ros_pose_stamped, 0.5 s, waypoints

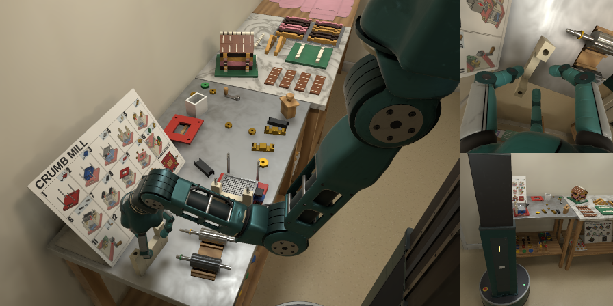R 493 78 955, 0 0 -100, -100 8 0, 50, tips 0 -33 152, 29 17 153, -29 17 153. Base. Camera 130 437 1700, 28 -67 -69, -92 -38 0
pose: {position: {x: 0.4928, y: 0.0781, z: 0.9555}, orientation: {x: 0.677, y: -0.736, z: 0.001, w: 0.001}}
gripper: {position: 0.0500}
thumb: {thumb_x: 0.0000, thumb_y: -0.0330, thumb_z: 0.1523}
index: {index_x: 0.0290, index_y: 0.0167, index_z: 0.1525}
middle: {middle_x: -0.0289, middle_y: 0.0167, middle_z: 0.1526}
base: {forward: 0.0000, left: 0.0000, turn_left: 0.000}

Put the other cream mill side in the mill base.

pose: {position: {x: 0.4918, y: 0.0789, z: 0.9147}, orientation: {x: 0.680, y: -0.733, z: 0.001, w: 0.000}}
gripper: {position: 0.0501}
index: {index_x: 0.0291, index_y: 0.0167, index_z: 0.1525}
middle: {middle_x: -0.0291, middle_y: 0.0167, middle_z: 0.1525}
base: {forward: 0.0002, left: 0.0000, turn_left: 0.000}
